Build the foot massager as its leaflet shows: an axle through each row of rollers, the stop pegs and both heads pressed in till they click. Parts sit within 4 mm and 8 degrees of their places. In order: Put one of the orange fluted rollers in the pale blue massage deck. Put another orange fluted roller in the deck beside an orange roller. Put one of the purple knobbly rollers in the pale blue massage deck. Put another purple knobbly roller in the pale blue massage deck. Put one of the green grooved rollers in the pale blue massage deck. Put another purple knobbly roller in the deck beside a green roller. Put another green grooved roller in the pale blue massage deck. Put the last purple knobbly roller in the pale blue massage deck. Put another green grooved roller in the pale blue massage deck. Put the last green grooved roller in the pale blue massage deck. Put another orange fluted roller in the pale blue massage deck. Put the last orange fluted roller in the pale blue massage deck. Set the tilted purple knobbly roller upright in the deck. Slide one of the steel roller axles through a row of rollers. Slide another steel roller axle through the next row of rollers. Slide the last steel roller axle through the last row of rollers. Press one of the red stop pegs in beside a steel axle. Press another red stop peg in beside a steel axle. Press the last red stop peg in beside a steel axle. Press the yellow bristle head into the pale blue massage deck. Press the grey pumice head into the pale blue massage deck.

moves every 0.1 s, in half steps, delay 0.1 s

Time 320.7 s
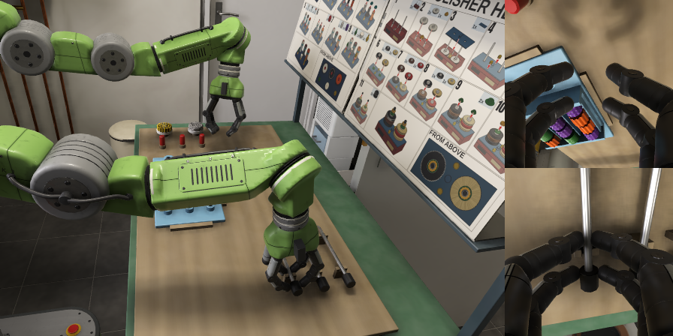C533 R531637365517598505595482524003t518490646i518509646m482515646r482484646e443579354 L489619478496597475599500484028t518522647i518478646m482478647r482522646e419571468

Rt500508497i500489495
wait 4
R496496501
hold
hold
hold
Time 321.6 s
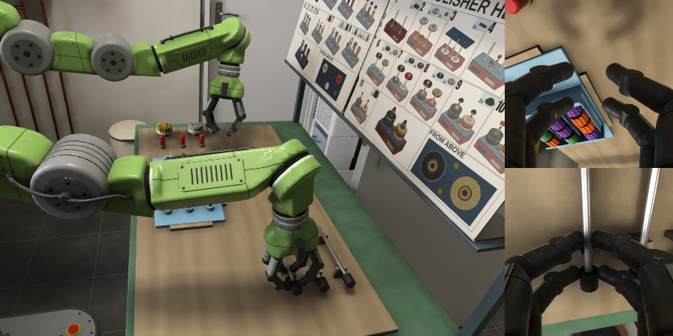C533 R531636365517598505595482524003t518490647i518509646m482515646r482484646e443579354 L489619478496597475599500484028t518522647i518478646m482478647r482522646e419571468

R496492499t500510496i500486494m500488496r500512496
R496484499i500486493m500487495
R488468504498500502500r500513496
R477458511499500506500i500485493
R449466525497500510500t500510495e482504515
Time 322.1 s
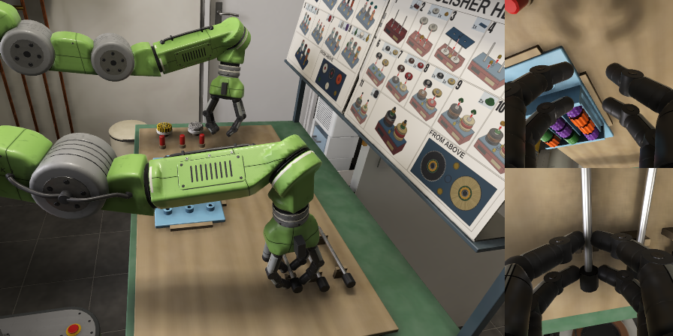C533 R530632365516599504596483524003t518490647i518509646m482515646r482484646e442578355 L489619478496597475599500484028t518522647i518478646m482478647r482522646e419571468

R420482539497498510500e462526519
R403496547498498512500
R401498547498500512500
R401502547496500513500
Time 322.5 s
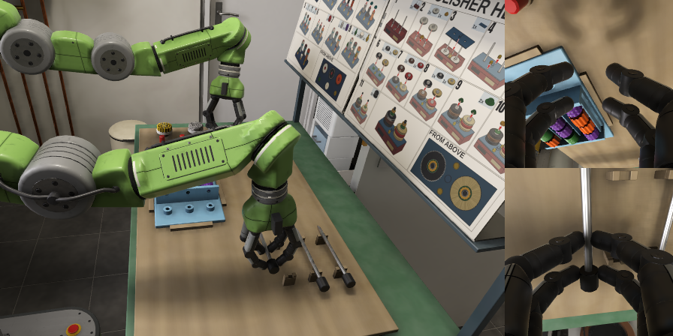C533 R517629372511599503596489525003t518490646i518509646m482515646r482484646e435582358 L489619478496597475599500484028t518522647i518478646m482478647r482522646e419571468

R405504545496498513500
R424514536498498512500
R447522525499500510500
R471518512499500508500
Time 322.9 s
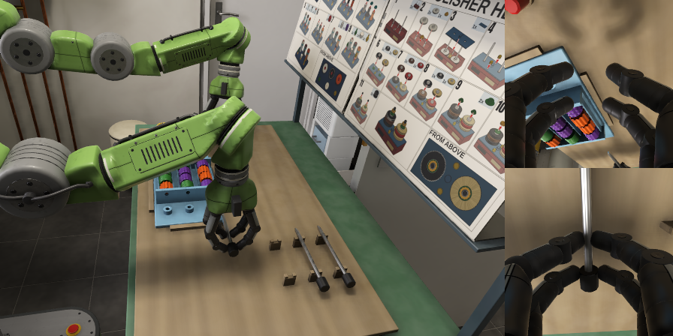C533 R497631381503600500597497526003t518490646i518509646m482515646r482484646e422587361 L488619478496597474599500484028t518522647i518478646m482478647r482522646e419571468

hold
hold
hold
R496500513502502500500
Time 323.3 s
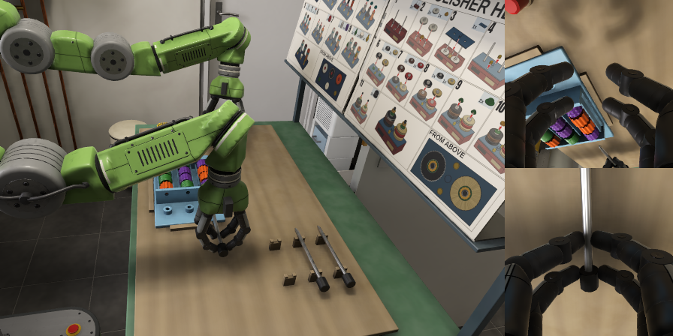C533 R495633382500600500597500526003t518490646i518509646m482515646r482484646e422587361 L489619478496597475599500484028t518522647i518478646m482478647r482522646e419571468

R493504525502504500500
R490504534500504500500
R489502536
R488500534
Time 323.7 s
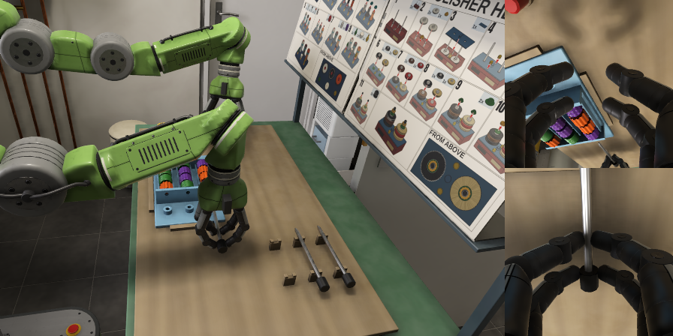C533 R494633387500600500597500524003t518490646i518509646m482515646r482484646e422586363 L489619478496597475599500484028t518522647i518478646m482478647r482522646e419571468

R490498528
R493496521
R494498517
R494498515
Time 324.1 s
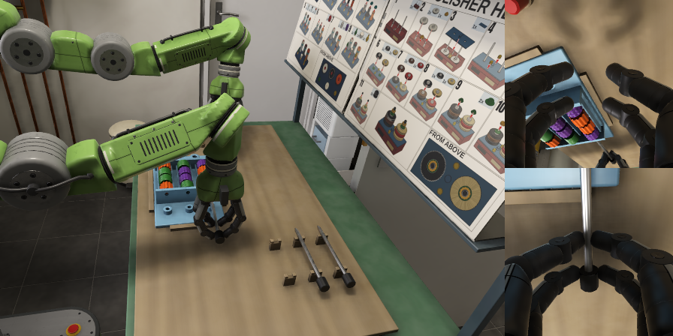C533 R493634393500600500597500524003t518490646i518509646m482515646r482484646e422586365 L489619478496597475599500484028t518522647i518478646m482478647r482522646e419571468

R492498517
R493498521
R491498525
R490498532
